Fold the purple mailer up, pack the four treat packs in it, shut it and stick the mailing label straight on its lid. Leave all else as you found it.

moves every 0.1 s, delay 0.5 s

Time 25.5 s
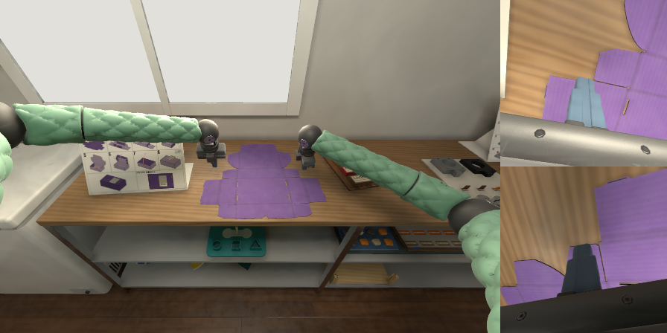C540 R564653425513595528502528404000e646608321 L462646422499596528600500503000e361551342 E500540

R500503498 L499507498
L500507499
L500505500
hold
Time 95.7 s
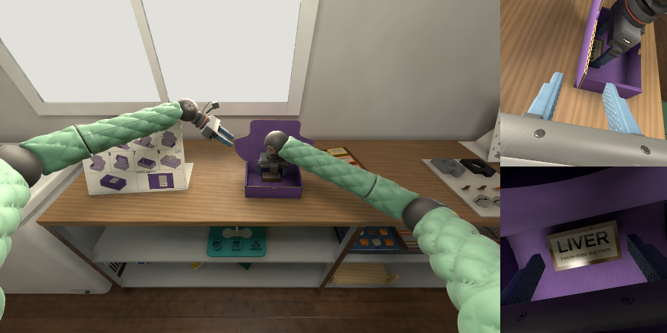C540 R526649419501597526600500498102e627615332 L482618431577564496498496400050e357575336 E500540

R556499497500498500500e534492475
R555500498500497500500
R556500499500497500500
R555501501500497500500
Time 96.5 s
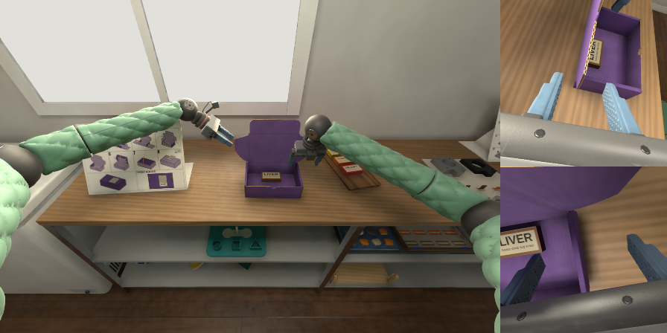C540 R564637415499597526600500504102e655603315 L482617431577564496498496400050e356575337 E500540

R552505514500497499500
R552505516500496500500
R551505516500496500500
R551505515501497500500
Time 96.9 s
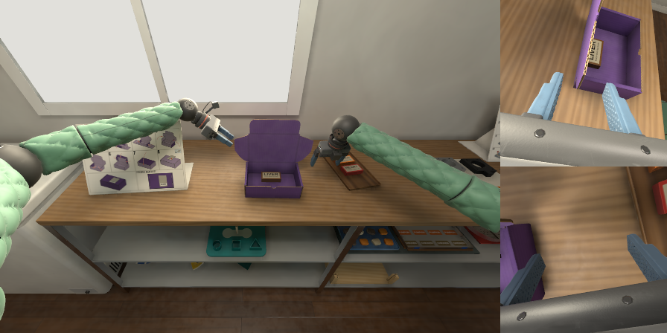C540 R585639418498597526600500508102e663600306 L481617431577564496498496400050e356575337 E500540

R548504514501497500500
R529502508e498498505
R508498502
R499497499
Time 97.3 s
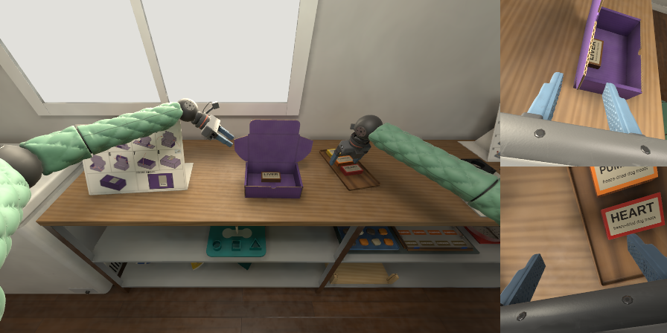C540 R608642425496597525599500514102e669596299 L481618431577564496498496400050e356575337 E500540

R498498498500500499500
R498501499
R499512502
R499526504500499500500
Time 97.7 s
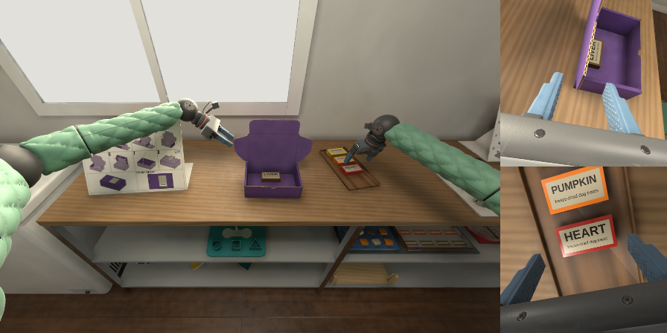C540 R624644430495597525598501517102e671594296 L481617431577564496498496400050e356575337 E500540

R498533504
R498530504500499499500
R498517502
R499504500
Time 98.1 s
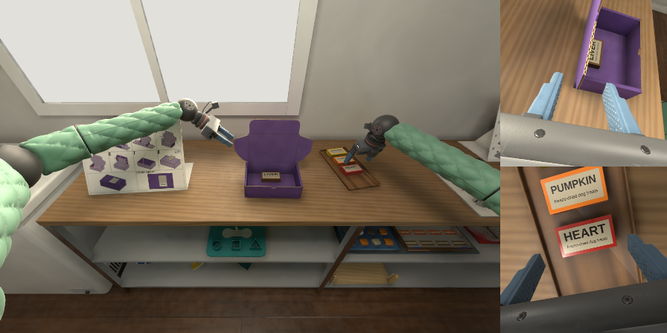C540 R624647430496597525598500517102e671595297 L481617431577564496498496400050e356575337 E500540

R499498499501500500500
R499497498501500500486
hold
hold
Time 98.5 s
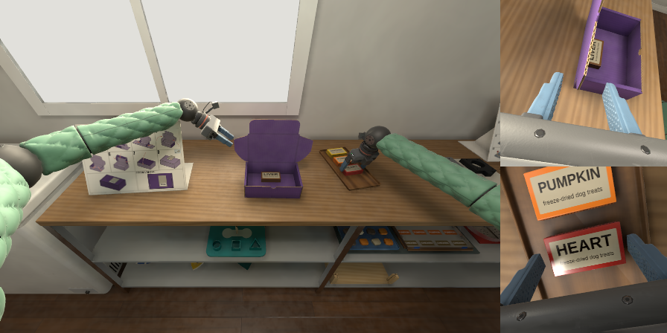C540 R624659432496597525598499519102e669599298 L481618431577564496498496400050e356575337 E500540

hold
R499495499500500500497
R496477495
R489460491
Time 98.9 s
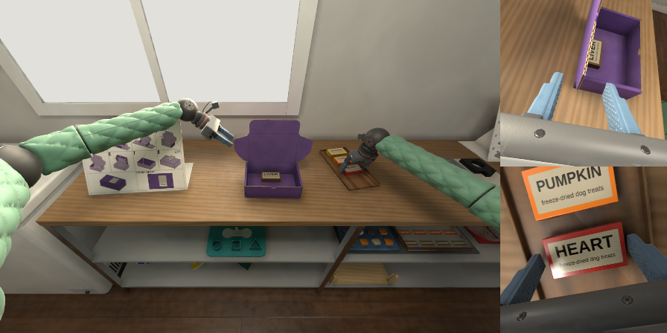C540 R624659432496597526598499519098e669600298 L481617431577564496498496400050e356575337 E500540

R474462485500501500500
R459477481e494499510
R452484481500501500500e492502512
R451485482500502500500
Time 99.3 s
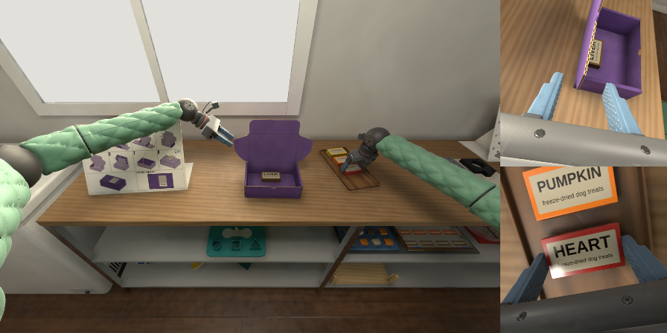C540 R623656431496597525598499519089e669599297 L481618431577564496498496400050e356575336 E500540

R450487481499502500500
R451487482500502500500
R449486483500503500500
R449486485
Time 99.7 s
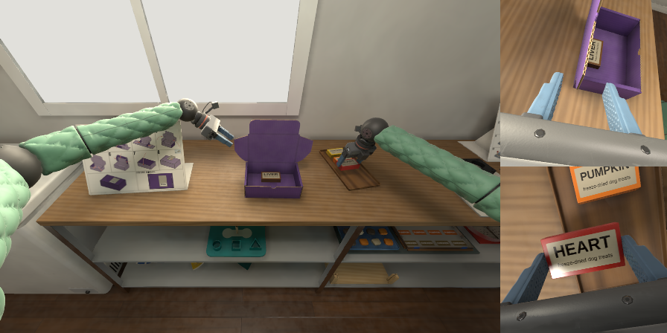C540 R608644425496596526598499518089e670596298 L481617431577564496498496400050e356575337 E500540

R449487488500503500500e477508526
R448489491500505500500
R448491494500505501500
R446494494499505501500
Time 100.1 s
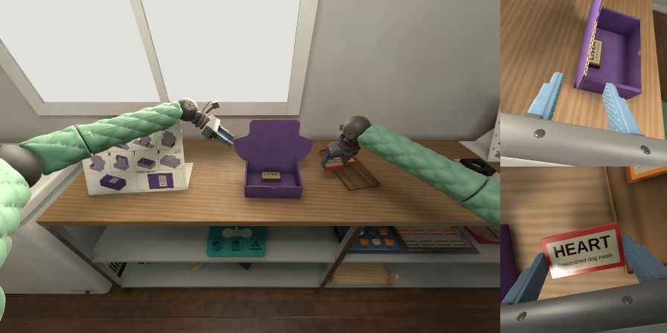C540 R589639418497597526599499514089e667598302 L481617431577564496498496400050e356575337 E500540

R446496497499505500500
R447498501500504500500e460511532
R448501505501503500500e458509532
R449503509501503500500e455510531
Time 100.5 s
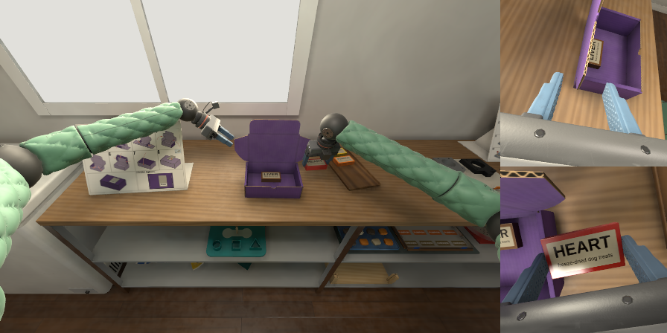C540 R564634413499597526600499507089e656602314 L482617431577564496498496400050e356575337 E500540

R455509513500503500500e456511527
R463512515500502500500
R480508509
R494501503
